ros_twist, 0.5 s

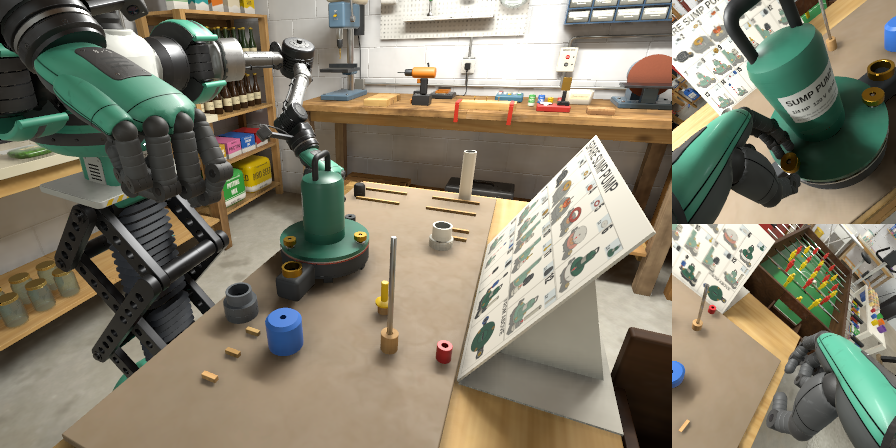R 535 -360 1124, 0 1 -100, 100 7 0, 14, tips 18 26 107, 17 68 108, 7 43 74, -10 41 66, -22 39 60. L 436 115 912, 5 -17 -98, -97 22 -9, 26, tips 15 -24 124, 24 -67 126, 6 -64 125, -9 -40 63, -21 -39 57. Base. Camera 793 -582 1254, -38 82 -43, 91 41 -3

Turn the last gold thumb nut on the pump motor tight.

right_twist: {linear: {x: 0.000, y: 0.000, z: 0.000}, angular: {x: 0.00, y: 0.00, z: 0.00}}
right_gripper: {position: 0.014}
right_thumb: {thumb_x: 0.000, thumb_y: 0.000, thumb_z: 0.000}
right_index: {index_x: 0.000, index_y: 0.000, index_z: 0.000}
right_middle: {middle_x: 0.000, middle_y: 0.000, middle_z: 0.000}
right_ring: {ring_x: 0.000, ring_y: 0.000, ring_z: 0.000}
right_little: {little_x: 0.000, little_y: 0.000, little_z: 0.000}
left_twist: {linear: {x: -0.002, y: -0.001, z: -0.002}, angular: {x: 0.01, y: 0.00, z: 0.83}}
left_gripper: {position: 0.027}
left_thumb: {thumb_x: 0.000, thumb_y: -0.004, thumb_z: 0.000}
left_index: {index_x: 0.000, index_y: 0.003, index_z: 0.001}
left_middle: {middle_x: 0.000, middle_y: 0.002, middle_z: 0.001}
left_ring: {ring_x: -0.001, ring_y: 0.000, ring_z: 0.002}
left_little: {little_x: 0.000, little_y: 0.000, little_z: 0.003}
cmd_vel: {linear: {x: 0.000, y: 0.000}, angular: {z: 0.000}}
